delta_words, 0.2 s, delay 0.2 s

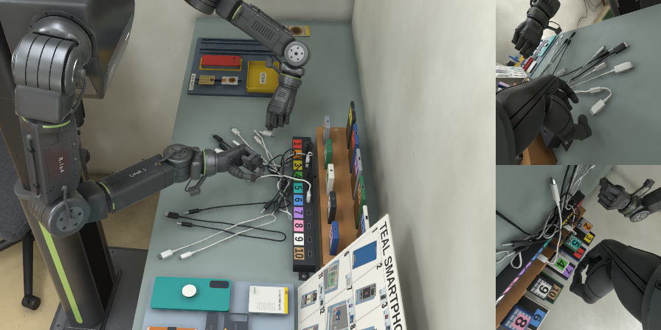R 41 994 959, 87 14 -48, 49 0 87, 0, tips 14 33 90, 16 42 91, 5 37 57, -8 35 50, -18 33 46. L 80 1069 1219, 0 100 0, 45 0 89, 13, tips 14 -21 91, 15 -57 92, 6 -36 62, -8 -34 55, -18 -33 50. Base. Camera 1109, 0 71 71, 100 0 0

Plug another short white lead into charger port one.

R right 0t500501499i501498498m500500499r500500500l500500500 L left 18 down 30 away 1 tipnear 1 ccw 6 tipright 1 close 1t500499499i499500500m500500499r500500499l500500500 B500500500
